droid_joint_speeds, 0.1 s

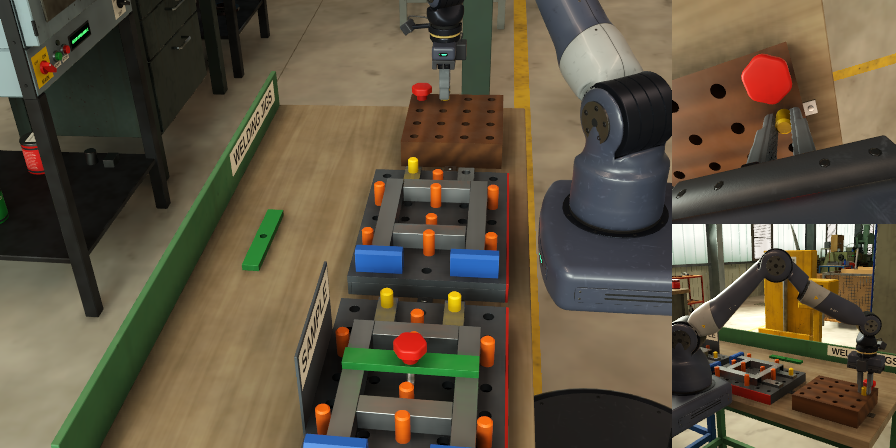R joints 58 58 59 0 62 -58, 364 -493 74, 0 0 -100, 0 -100 0, 18. Torso joints 526. Base. Camera 263 1218 842, 18 -82 -54, -98 -17 -6

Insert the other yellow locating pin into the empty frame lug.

[0.00, -0.16, -0.05, 0.00, 0.22, 0.00, 0.92, 0.000, 0.000, 0.000, 0.00]
